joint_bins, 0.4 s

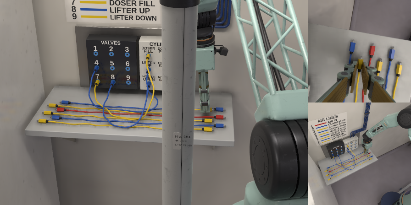R joints -13 50 99 -9 32 110, 819 159 38, 1 -8 -100, -100 -2 0, 13. Torso joints 244. Camera -681 174 856, 87 10 -48, 10 -99 -1

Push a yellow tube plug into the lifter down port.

125 120 129 126 132 81 10 128
